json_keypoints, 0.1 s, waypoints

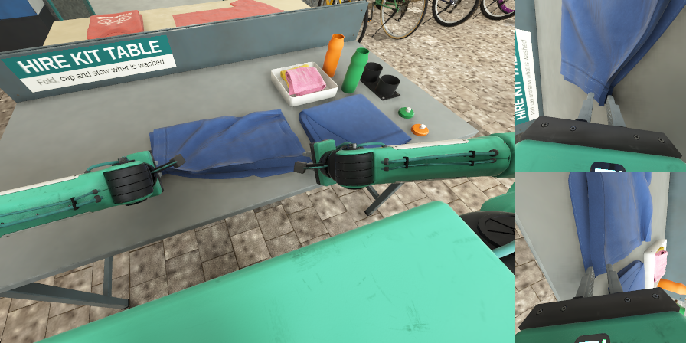R 455 -298 34, 70 -1 -71, 71 0 70, 24. L 563 142 33, 70 -1 -71, -71 1 -70, 24. Base. Camera 123 -24 540, 55 -18 -82, -32 -95 0
{"right": {"points": [370.6, -297.0, 119.7, 439.4, -297.6, 18.9, 470.5, -297.8, 49.6]}, "left": {"points": [479.2, 142.7, 119.0, 547.5, 142.2, 17.9, 579.1, 141.9, 48.9]}, "base": [0.0, 0.0, 0.000]}

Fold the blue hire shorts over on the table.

{"right": {"points": [369.7, -296.5, 120.4, 437.7, -297.2, 19.2, 469.0, -297.4, 49.6]}, "left": {"points": [477.8, 143.1, 120.1, 543.9, 142.0, 17.2, 577.9, 141.6, 49.8]}, "base": [0.7, -0.4, 0.000]}
